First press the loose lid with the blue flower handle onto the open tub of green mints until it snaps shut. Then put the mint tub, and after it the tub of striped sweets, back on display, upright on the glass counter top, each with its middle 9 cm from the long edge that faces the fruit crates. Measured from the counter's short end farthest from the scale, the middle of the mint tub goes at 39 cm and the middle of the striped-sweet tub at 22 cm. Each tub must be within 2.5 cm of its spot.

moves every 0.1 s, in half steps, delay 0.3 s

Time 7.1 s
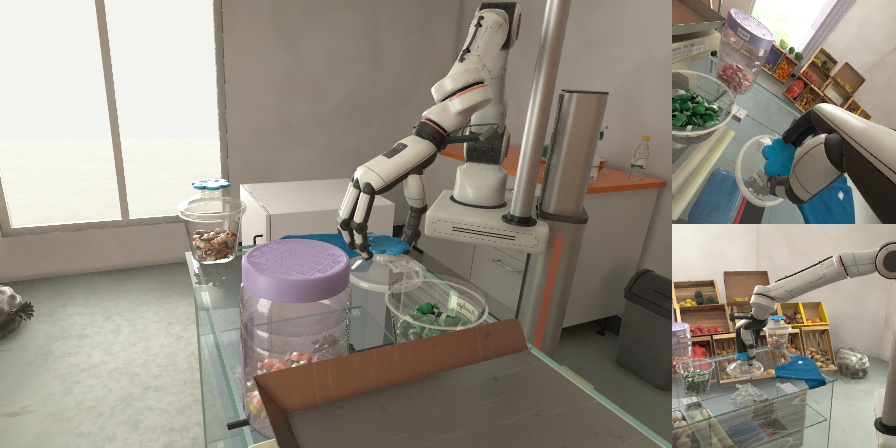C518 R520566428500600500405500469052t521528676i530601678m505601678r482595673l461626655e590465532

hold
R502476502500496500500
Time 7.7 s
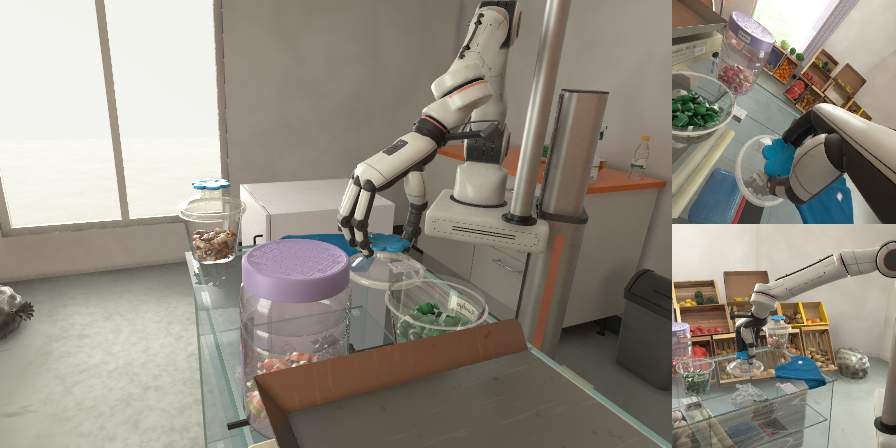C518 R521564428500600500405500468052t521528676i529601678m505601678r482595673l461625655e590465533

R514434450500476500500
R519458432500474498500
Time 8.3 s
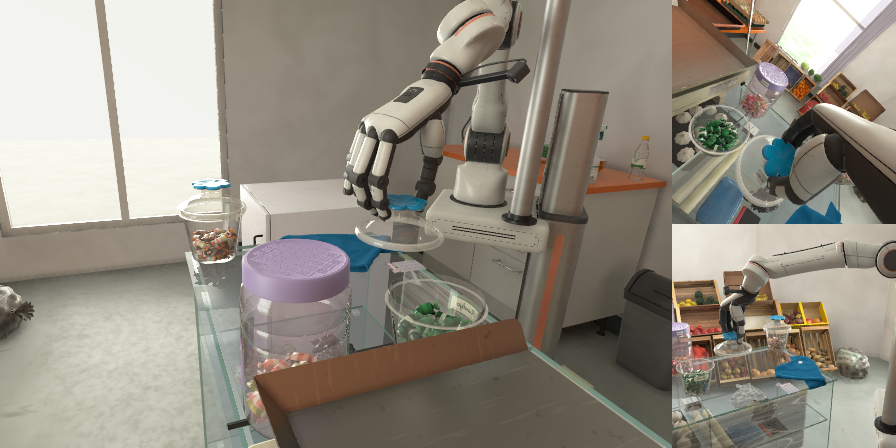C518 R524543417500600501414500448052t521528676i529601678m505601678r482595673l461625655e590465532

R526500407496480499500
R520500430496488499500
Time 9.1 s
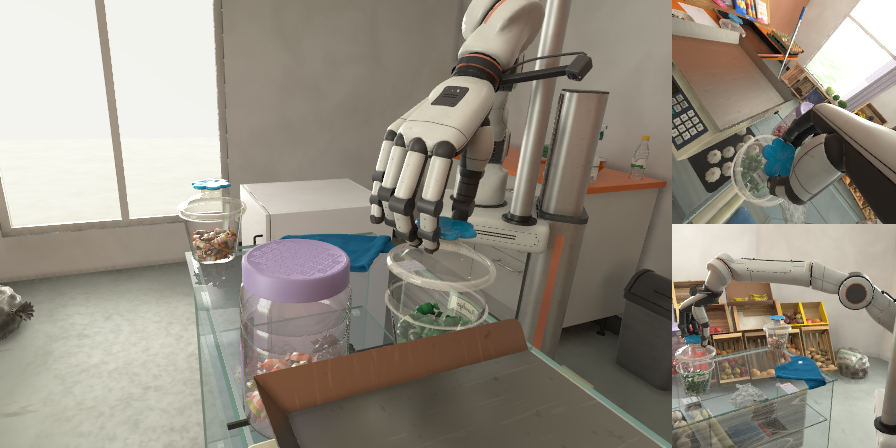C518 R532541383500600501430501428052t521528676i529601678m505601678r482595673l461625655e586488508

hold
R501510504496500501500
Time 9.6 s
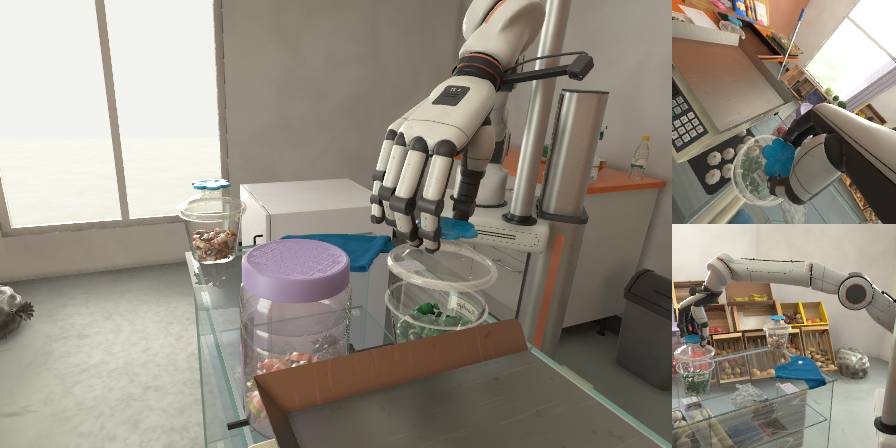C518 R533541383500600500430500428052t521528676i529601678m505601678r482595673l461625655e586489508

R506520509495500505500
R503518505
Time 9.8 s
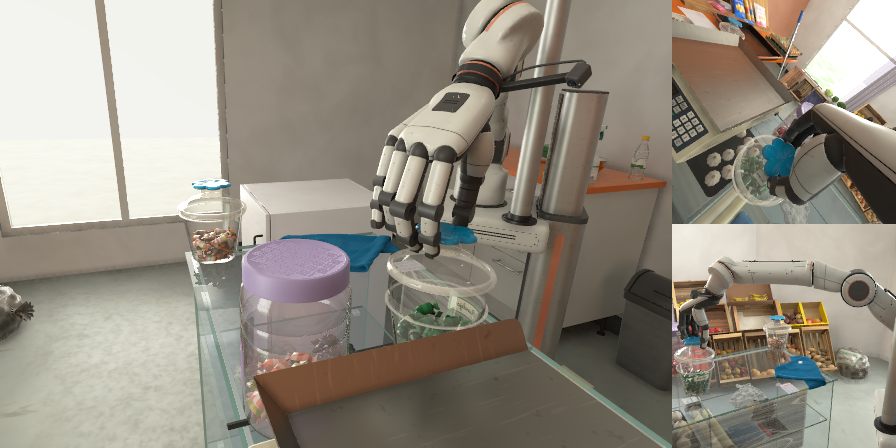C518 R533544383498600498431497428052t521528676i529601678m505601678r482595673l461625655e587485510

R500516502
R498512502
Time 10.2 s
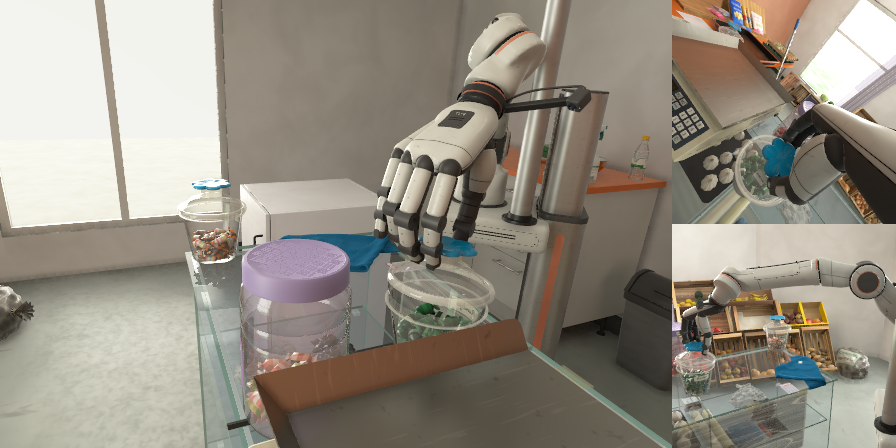C518 R534548384494600493431491428052t521528676i529601678m505601678r482595673l461625655e589480514

R493500497
R493500497
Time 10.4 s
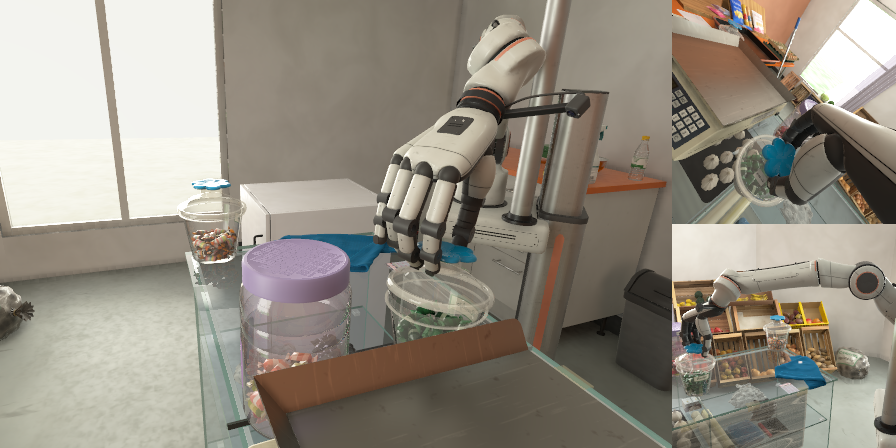C518 R534550383494600494431491428052t521528676i529601678m505601678r482595673l461625655e589480513

R493500497503500496500
R494506497507500493500
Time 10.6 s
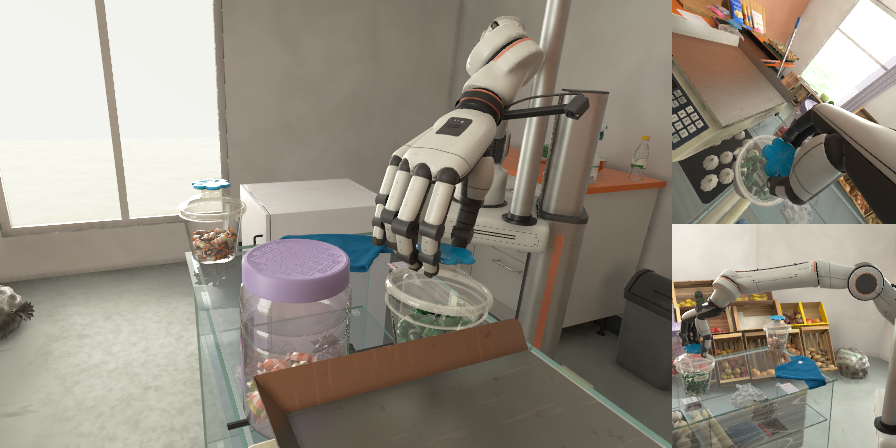C518 R533550383494600494431491428052t521528676i529601678m505601678r482595673l461625655e589481513

R494510497510500492500
R496510497508500491500
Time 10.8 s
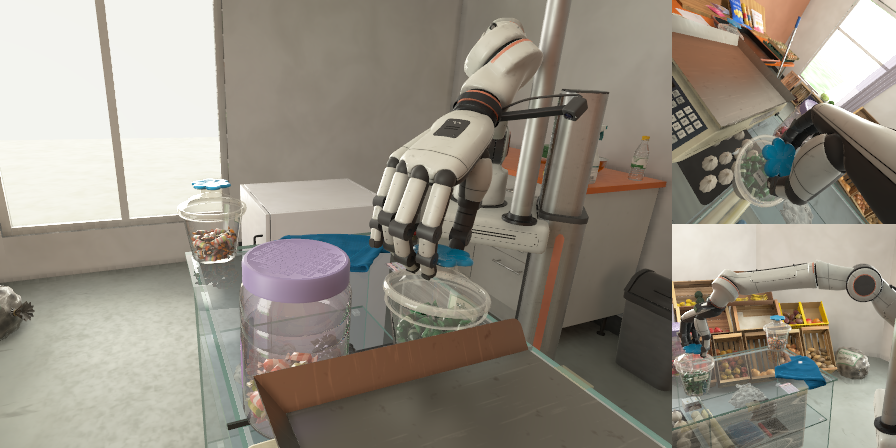C518 R532550382494600494431491428052t521528676i529601678m505601678r482595673l461625655e588482512

R498506502503500494500
R499508504
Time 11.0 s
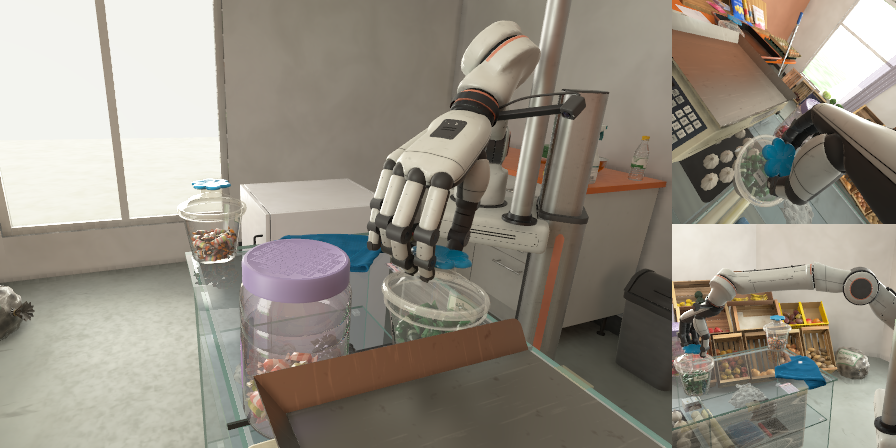C518 R532551382497600497431495428052t521528676i529601678m505601678r482595673l461625655e587486510

R501516504
R501526504
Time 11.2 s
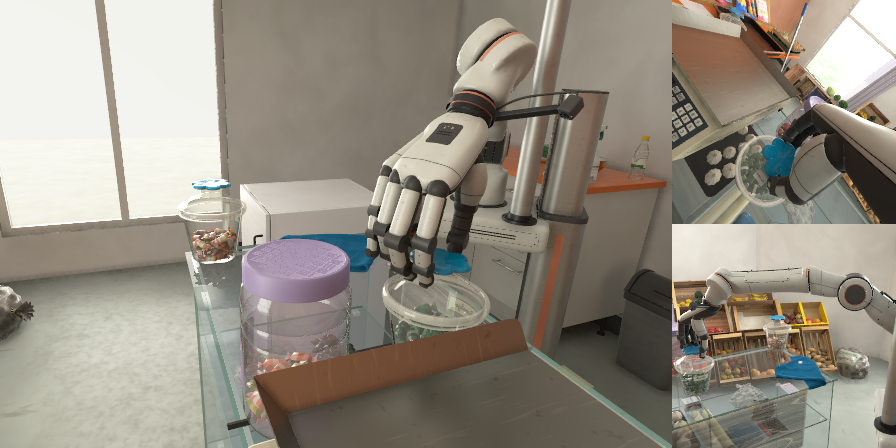C518 R531552381500600500431500428052t521528676i529600678m505601678r482595673l461625655e585490507

R501536504502500500500
R503546505502500500500
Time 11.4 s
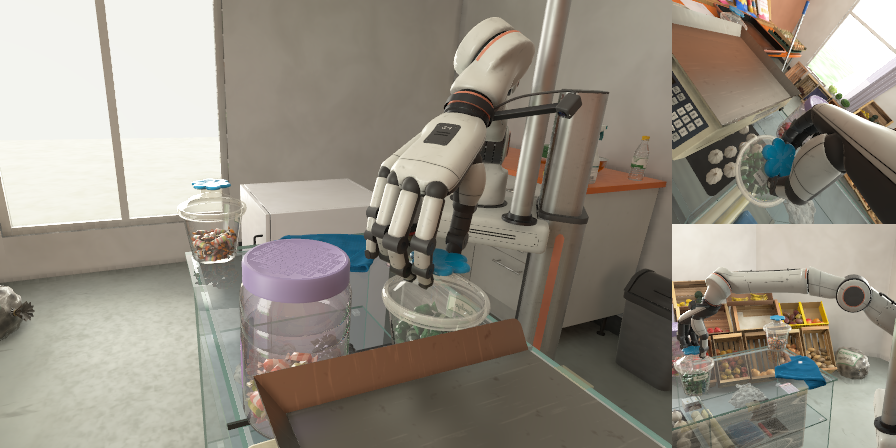C518 R531552381501600500431500428052t521528676i529600678m505601678r482595673l461625655e585490507

R503554507
R503562507
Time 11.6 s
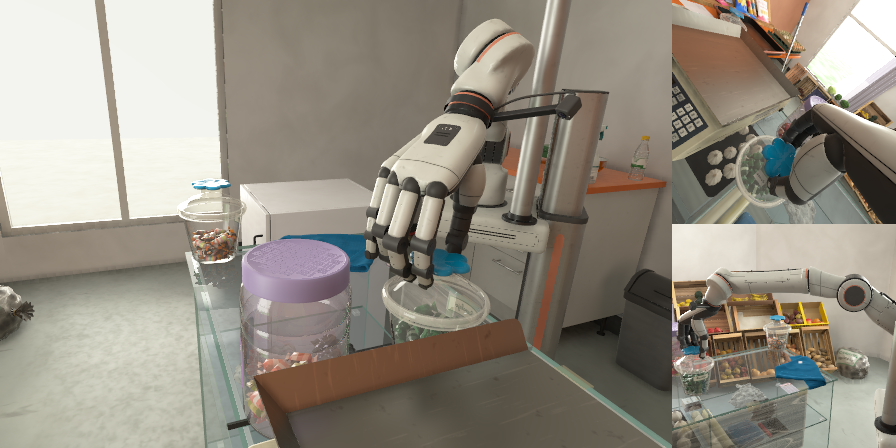C518 R531553381500600499431499428051t521528676i529600678m505600677r482595673l461625655e585490507

R503564507
R503564507
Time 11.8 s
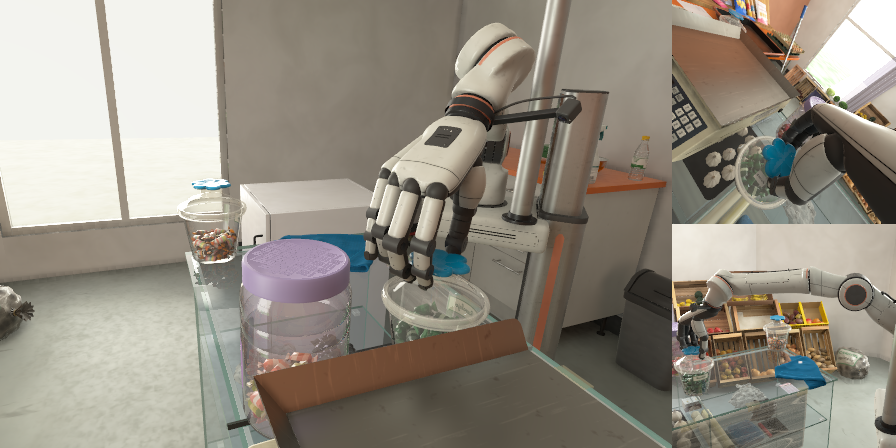C518 R531553381499600497431497428050t521528676i529599677m505599677r482595673l461625655e586489507

hold
R503560507
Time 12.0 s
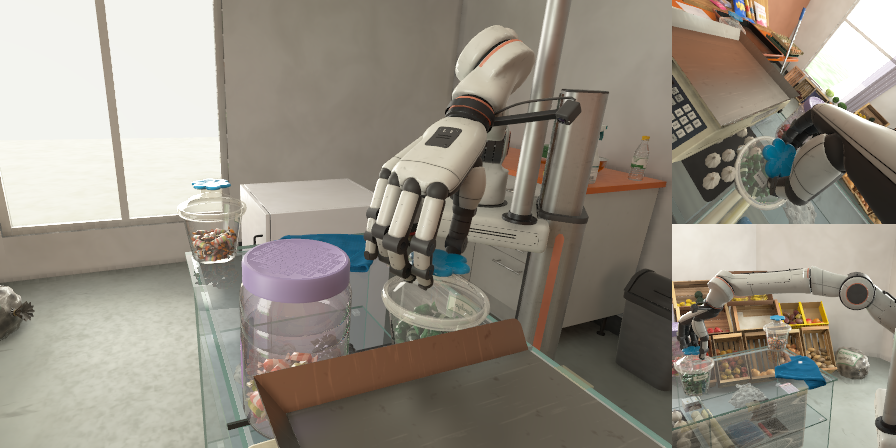C518 R531553381498600497431496428050t521527676i529598677m505599677r482595673l461625655e586489507

R503544507
R503526507
R503508507
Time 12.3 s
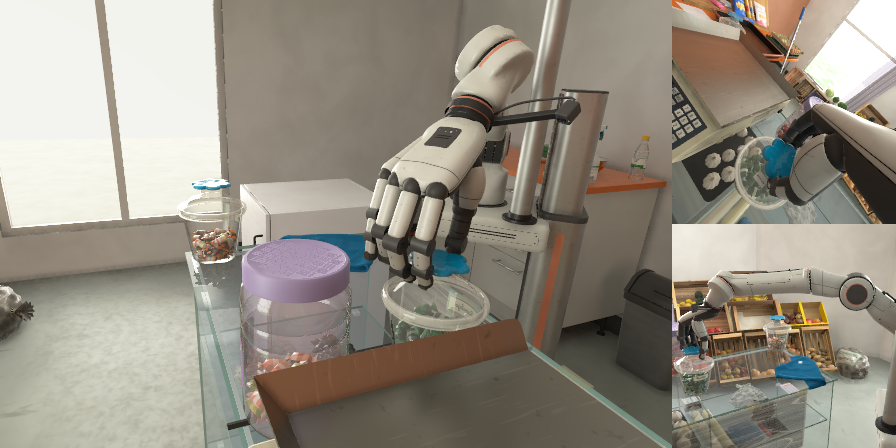C518 R531553381498600497431497428050t521527676i529598677m505599676r482595673l461625655e585489507

R503492507
R503474507
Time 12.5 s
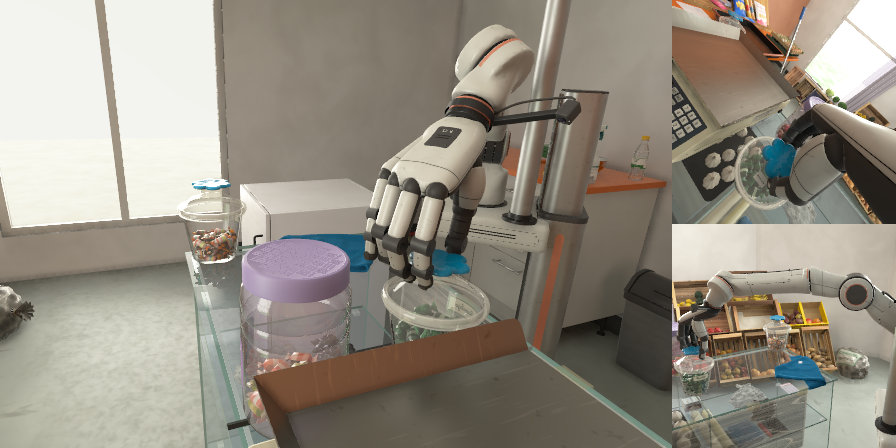C518 R531553381499600497431497428050t521527676i529598677m505599677r482595673l461625655e585489507

R503460507
R501456506
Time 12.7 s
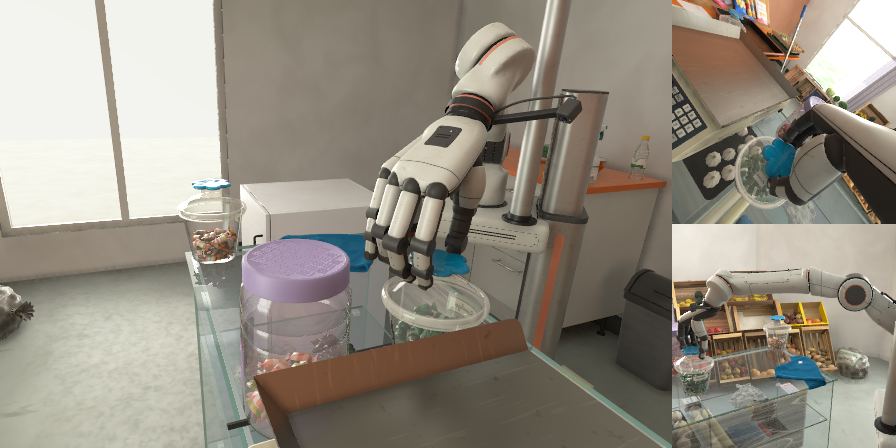C518 R531553381499600498431498428050t521528676i529599678m505600677r482595673l461625655e585490507

R501468506
R499482504
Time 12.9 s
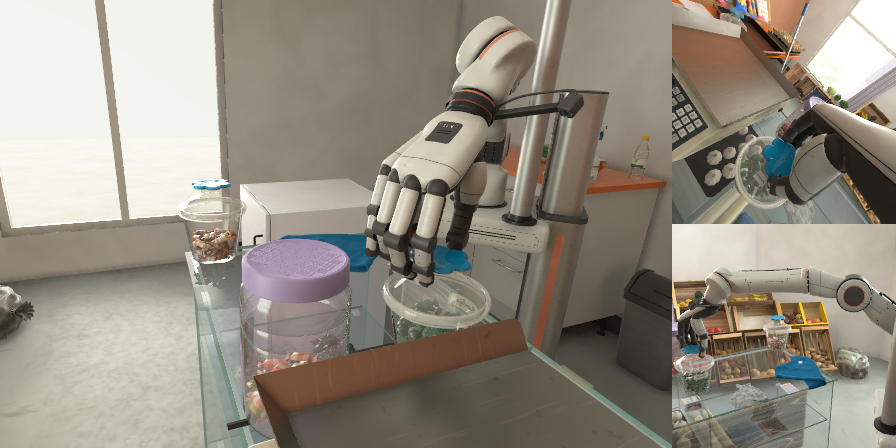C518 R531551381500600500431500428050t521528676i529599678m505600677r482595673l461625655e585490507

hold
hold
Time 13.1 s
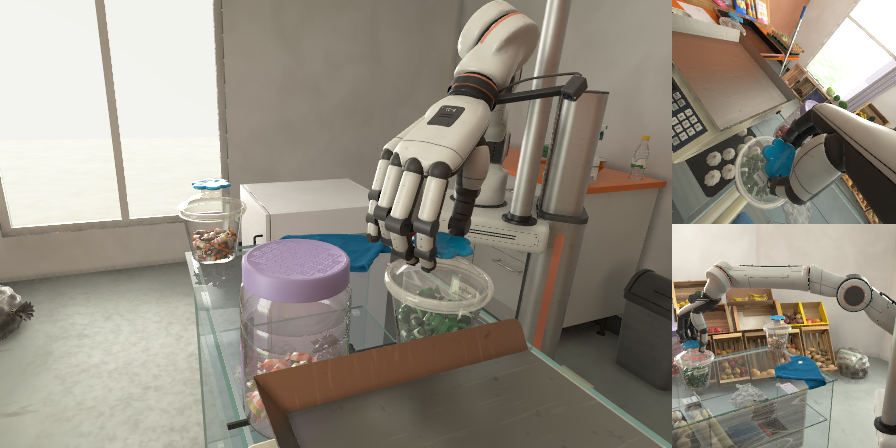C518 R531546381500600500431500428050t521528676i529599678m505600677r482595673l461625655e585490507

R501496504
hold
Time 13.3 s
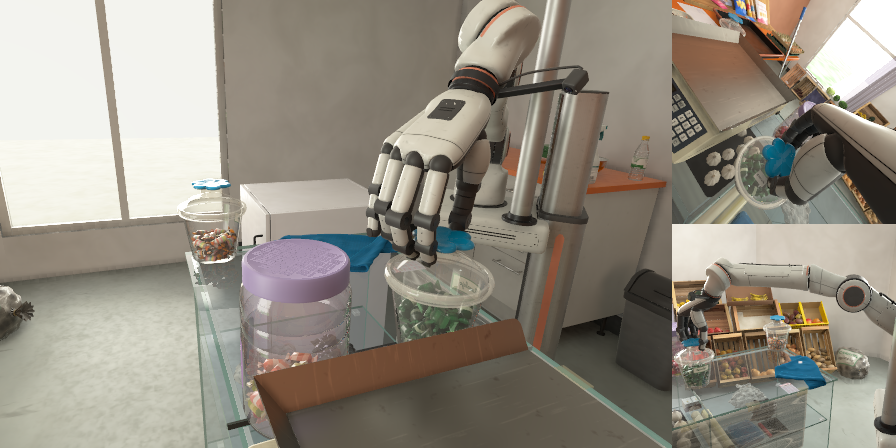C518 R531545381500600500431500428050t521528676i529599678m505600677r482595673l461625655e585490507

hold
hold
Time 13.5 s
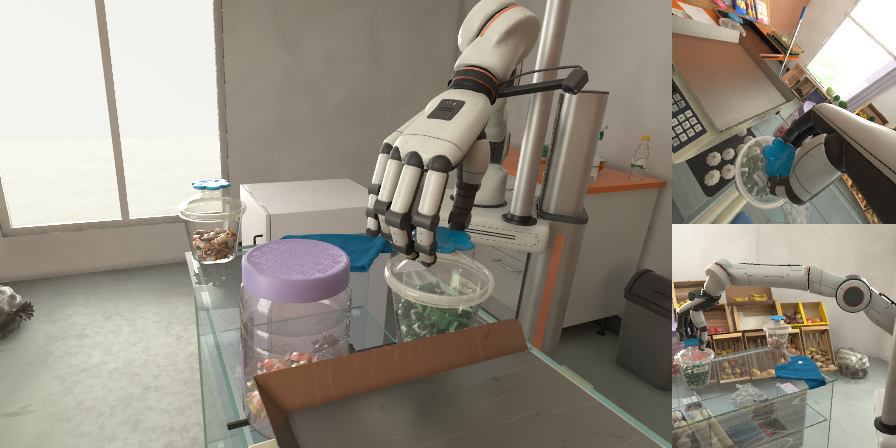C518 R531545381500600500431500428050t521528676i529599678m505600677r482595673l461625655e585491506

hold
R486498518
R471496535
R449494555498502502500
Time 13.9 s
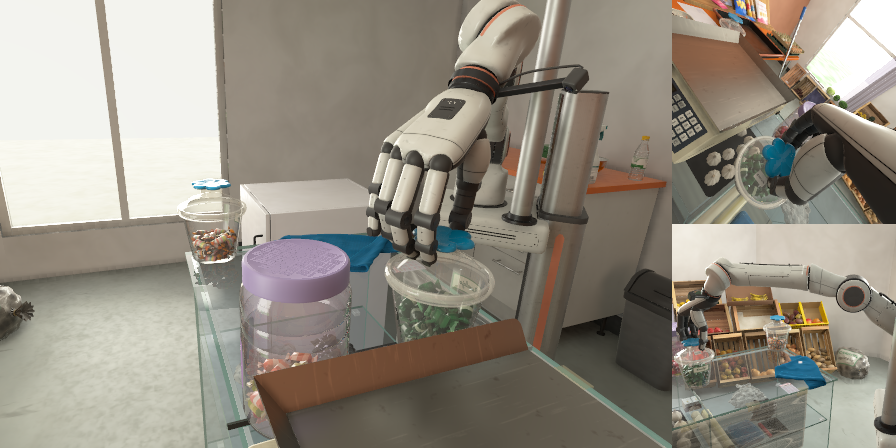C518 R531545381500600500431500428050t521528676i529599678m505600677r482595673l461625655e585491506

R434494567495502503500
R421496570495502503500
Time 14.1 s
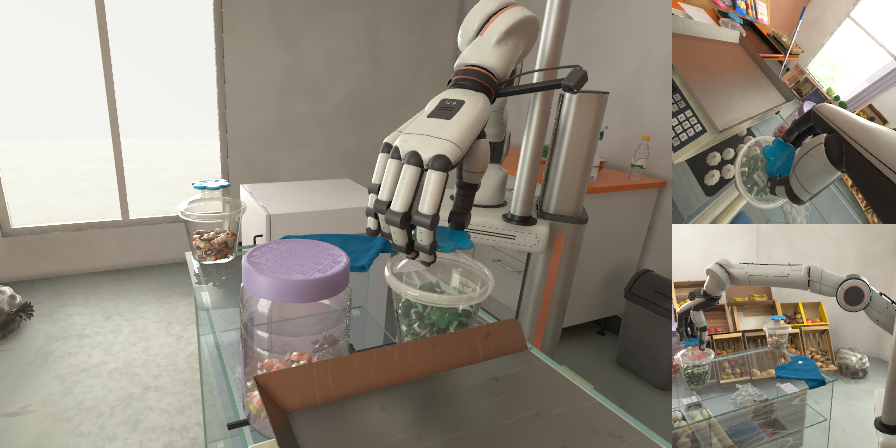C518 R531545382500600500431500428050t521528676i529599678m505600677r482595673l461625655e585489507

R416496563495502503500
R411498550495504505500
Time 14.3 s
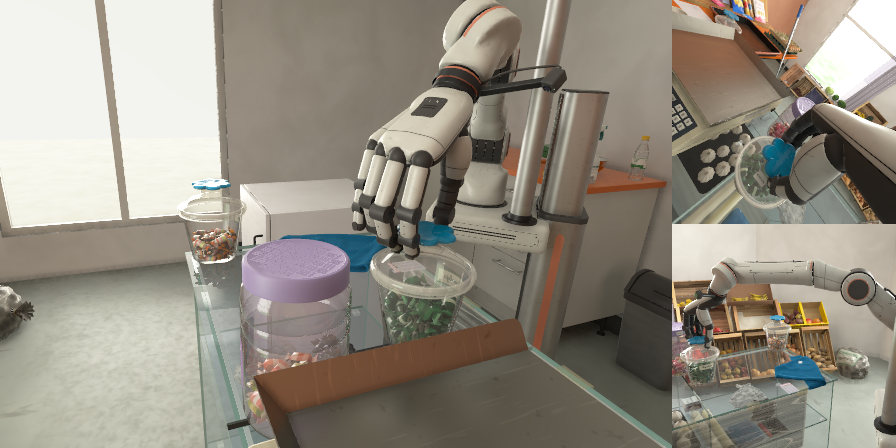C518 R525545387499600499430499428050t521528676i529599678m505600677r482595673l461625655e584484512

R409500537495504505500
R409500517495502503500
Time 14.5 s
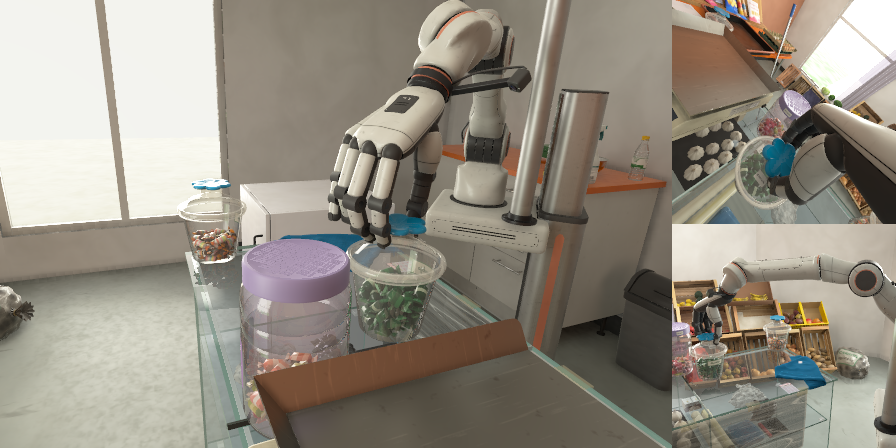C518 R519545393498600498430497429050t521528676i529599678m505600677r482595673l461625655e582479518

R413502499495502503500
R421506487
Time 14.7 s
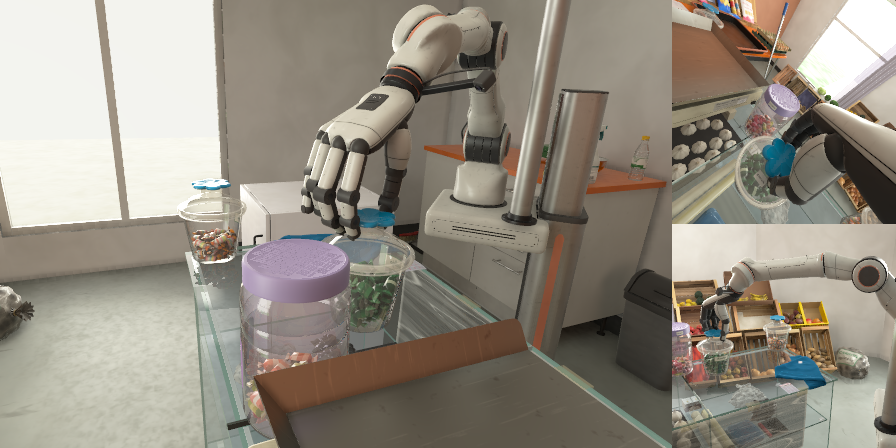C518 R506545400496600495429494430050t521528676i529599678m505600677r482595673l461625655e579477521

R426508484
R436514485
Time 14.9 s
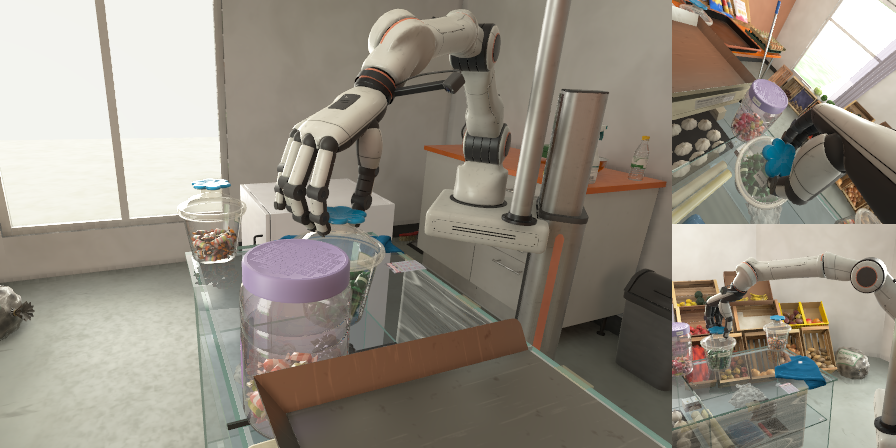C518 R496545402495600494429492430050t521528676i529599678m505600677r482595673l461625655e575480521

R455524491
R473526495
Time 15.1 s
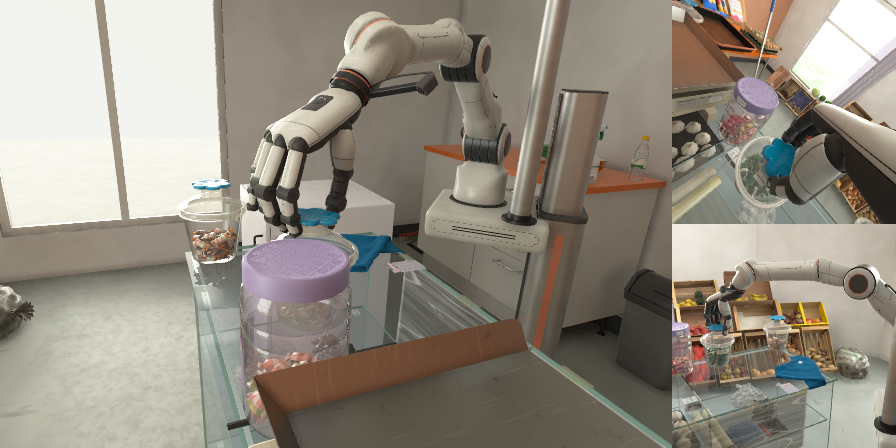C518 R489546401495600493428491431050t521528676i529599678m505600677r482595673l461625655e569487517

R486520497497500504500
R496510499
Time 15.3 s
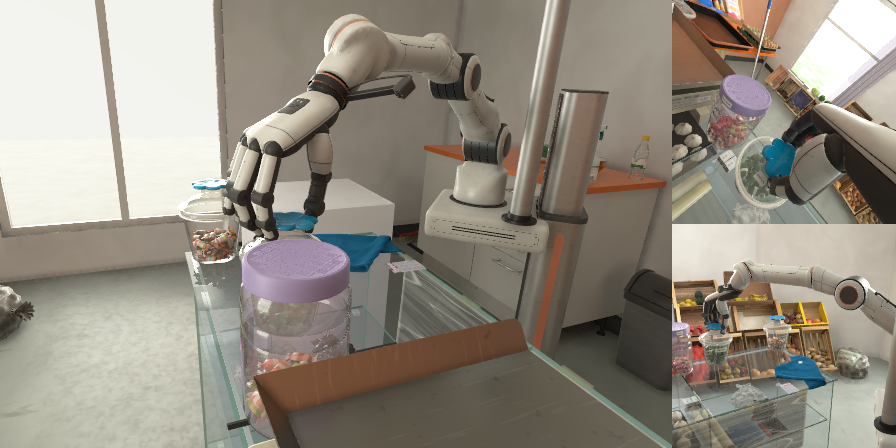C518 R479548399495600493428492431050t521528676i529599678m505600677r482595673l461625655e564497513

hold
R502500502
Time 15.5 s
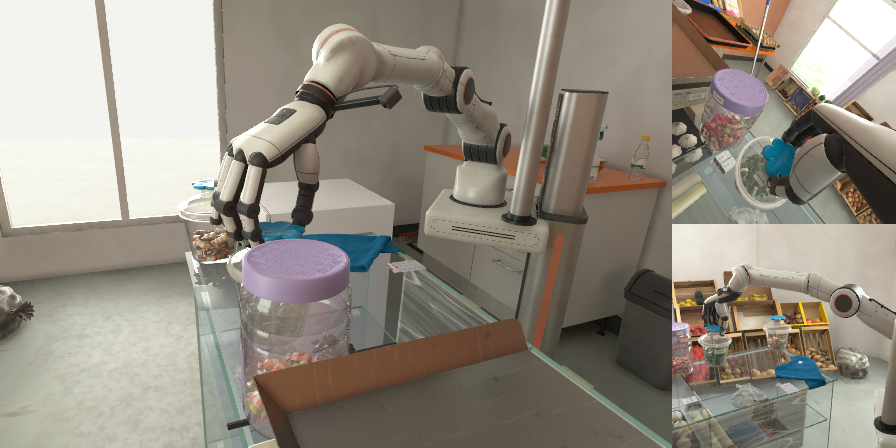C518 R476551398495600493428491431050t521528676i529599678m505600677r482595673l461625655e561503512

hold
hold
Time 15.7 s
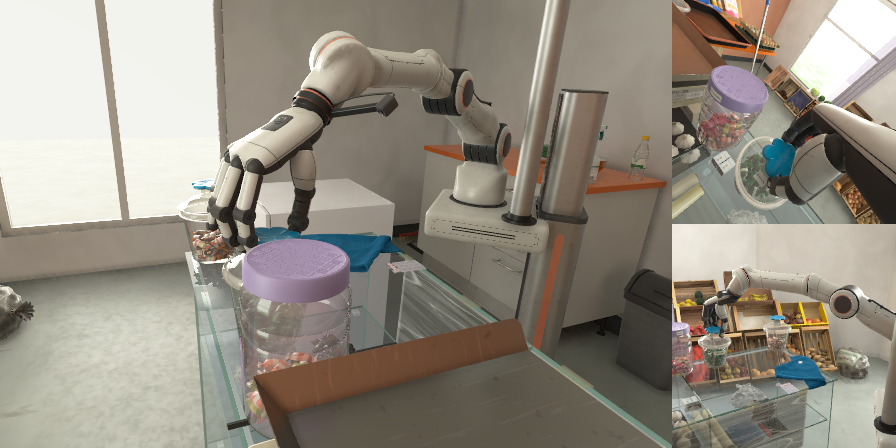C518 R475553398494600493428490431050t521528676i529599678m505600677r482595673l461625655e561503512

R502504502t501509499i500495499m500497500
R499504504t500499500i500499500m500499500
Ri500501500m500501500r500501500l500501500
R500504502t500498500i500501500m500502500r500502500l500502500
R500504500t500498500i500502500m500503500r500503500l500503500
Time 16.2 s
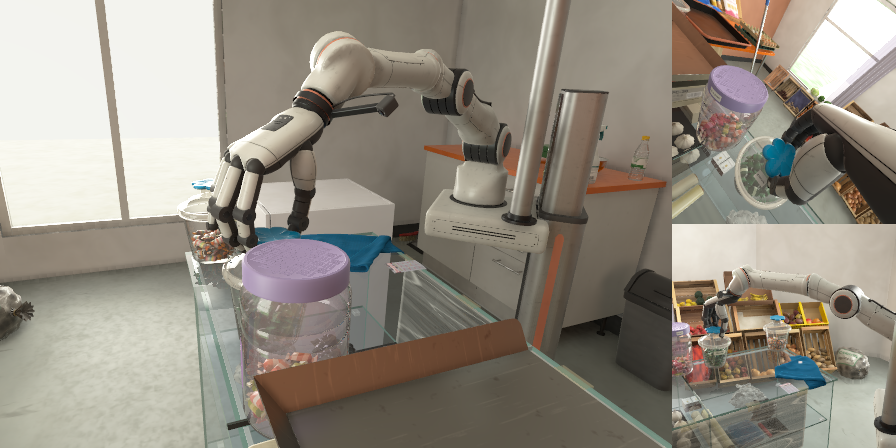C518 R475553398494600493428490431050t521528676i530599678m505600677r482595673l461625655e561503512

R498504500498500502500t500497500i500502500m500503500r500504500l500502499
R498502500t500490501i500512500m500511500r500513500l500506498
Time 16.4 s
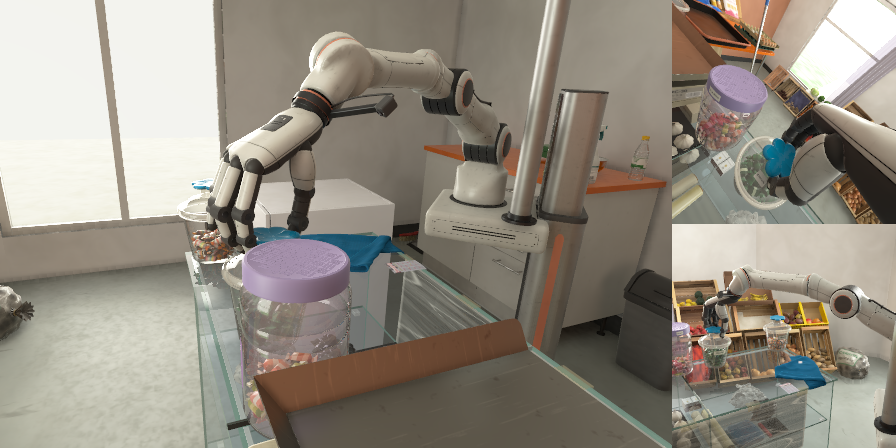C518 R474553398493600493428490431053t521527676i530601678m505601678r482595673l461626655e561503512

Rt500483500i500520499m501516499r500515500l500509496
R500498500t501478500i500526499m501520500r500522500l499516494
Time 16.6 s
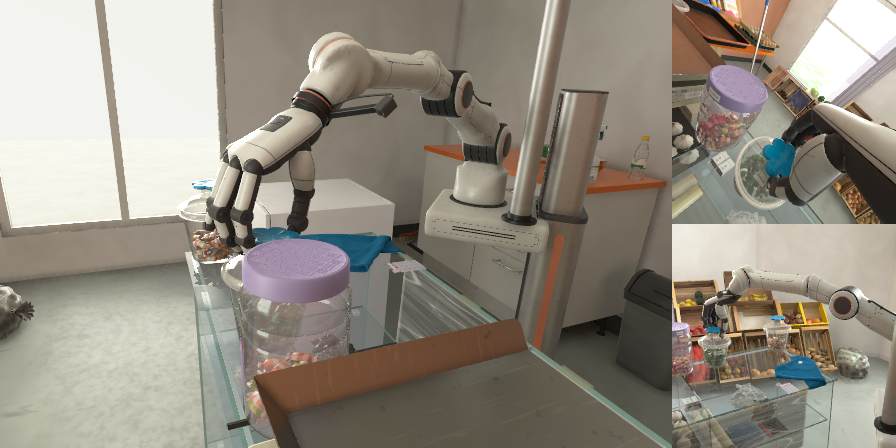C518 R474553398493599492428490431055t521526676i530602678m505603678r482597673l461627655e561504512

R500494500498500502500t500483499i500519499m500520499r500520500l500511495
R500494502t500492500i500508500m500511500r500516500l500509496
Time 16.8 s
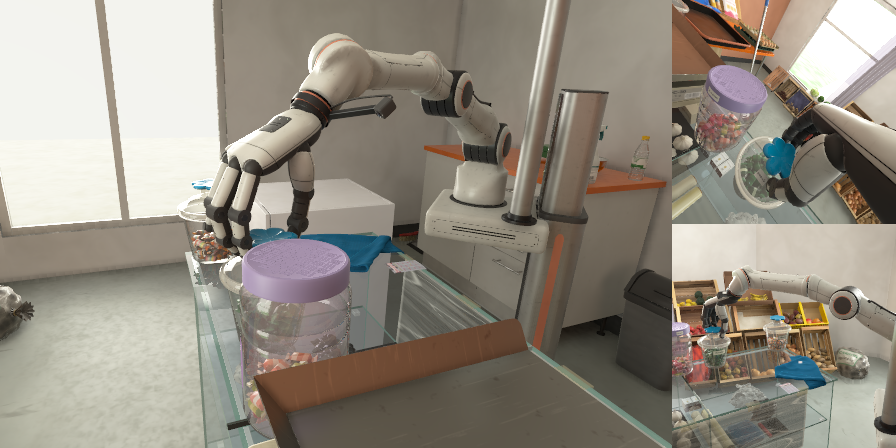C518 R474553397493599492428489431068t521520677i530609678m505609678r482605673l461628655e561504512

R502488502498500502500t500500501i500500501m500504500l499507497
R503476505497500504500t500502501l499505498
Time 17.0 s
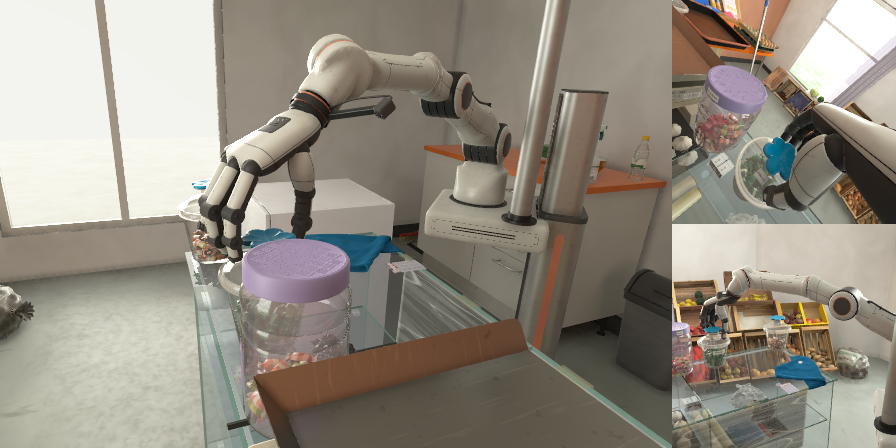C518 R473553397493599492429489431097t521506676i530626678m506622678r482618673l461635652e561504511

R503460507497500504500l499502499
R501448516497500504500i500499500l500499501
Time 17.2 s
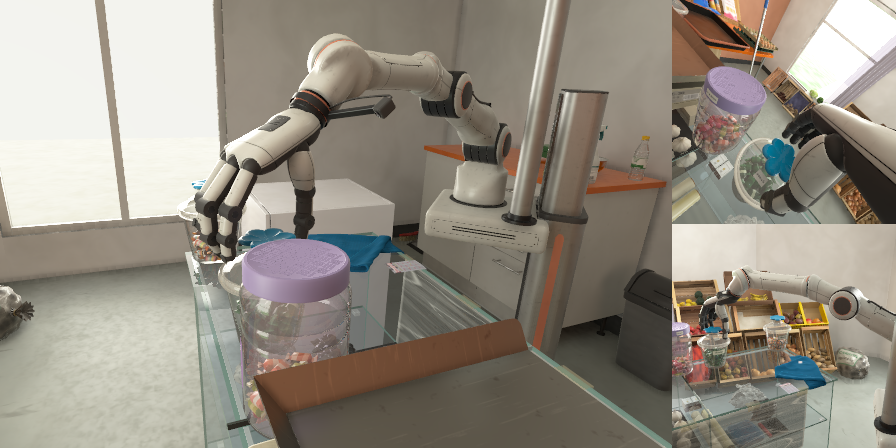C518 R473552397492599491429488431108t521502676i530631677m506630677r482628673l461639650e561504512

R494450531l500497501
R483466558498502500500l500496502
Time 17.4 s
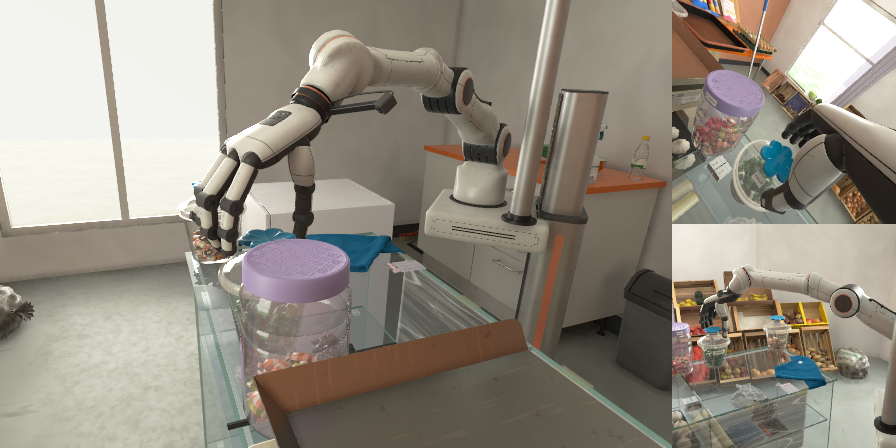C518 R473549397491599490429487431105t521503677i530630678m506630678r482630673l461643648e561502512

R472486580500504498500l500498501
R466496593503508496500l499500500
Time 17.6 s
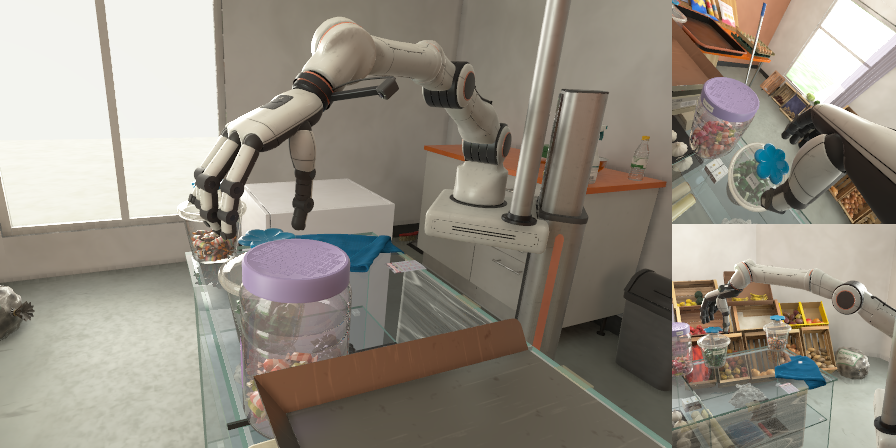C518 R473544399490599489429485431105t521503677i530629678m506630678r482630673l460642649e562499514

R463498595505514495500l500499500
R461500596505518493500l500498501
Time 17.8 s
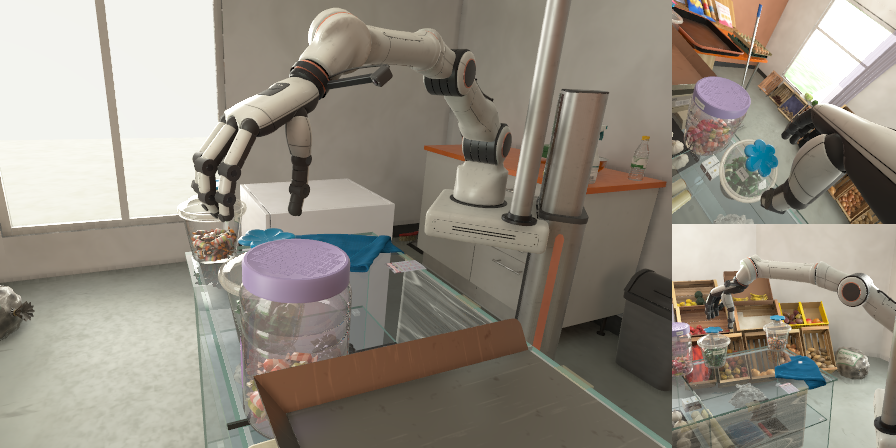C518 R470541406490599489428485432105t521503677i530629678m506630678r482630673l461636651e563492518

R459500596505520493500l500499500
R453498595507522493500l499500500
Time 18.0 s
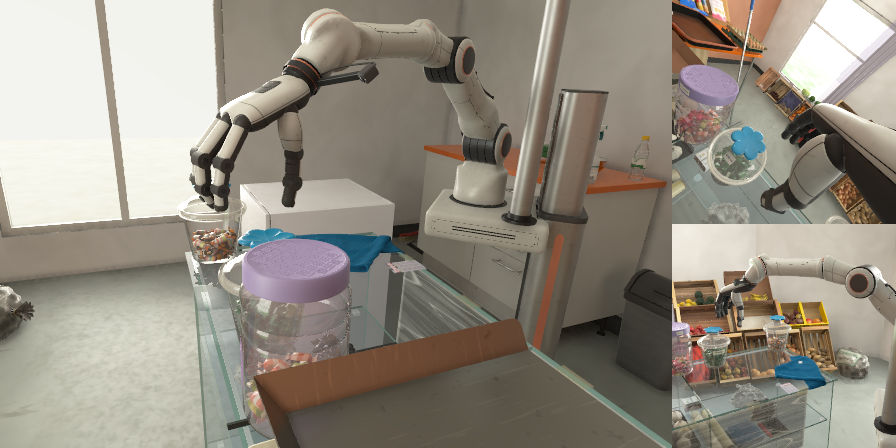C518 R466541416491599490426487435105t521503677i530629678m506630678r482630673l461636652e563486524

R452498590507522493500
R450500590507522495500l500499501
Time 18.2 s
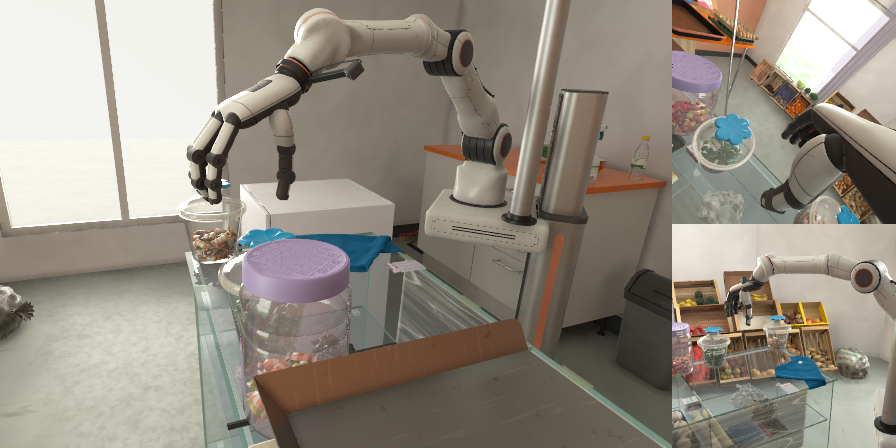C518 R462541426493599492421490440105t521503677i530629678m506630678r482630673l461633653e563482528

R448498590505522495500
R446496587505520495500
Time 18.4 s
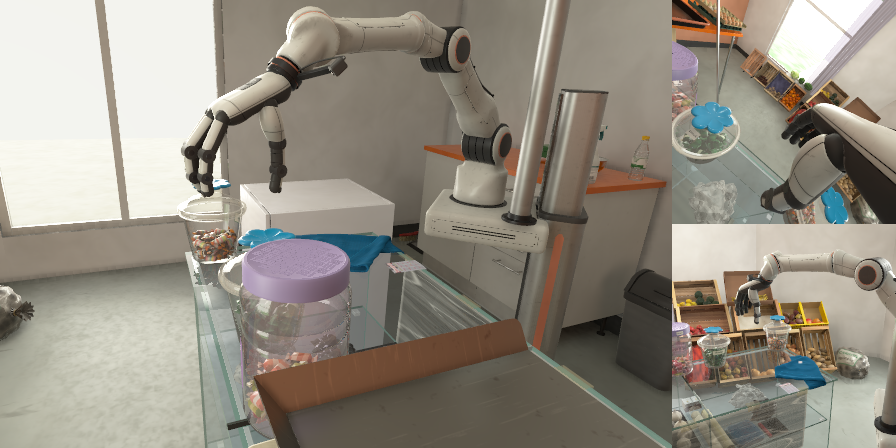C518 R456541437495600495416493447105t521503677i530629678m506630678r482630673l461633653e562480532

R447498585505518497500l500501500
R447500583505516497500
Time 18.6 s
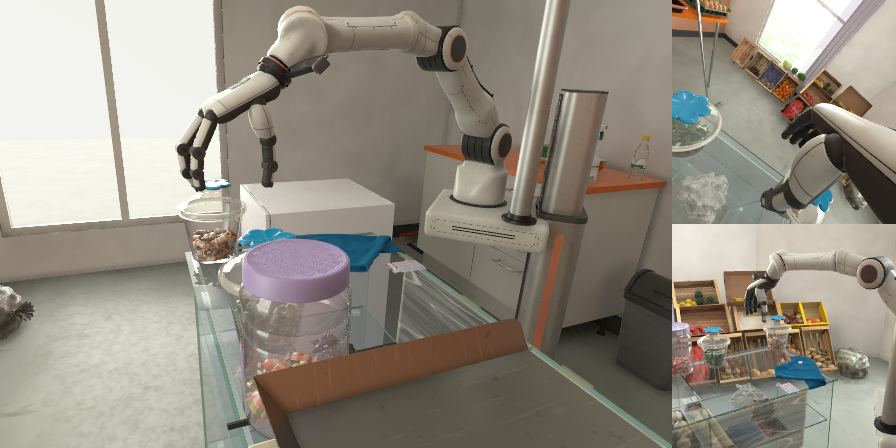C518 R452541444496600496412495452105t521503677i530629678m506630678r482630673l461633653e560479534

R453498576503512496500
R464498558
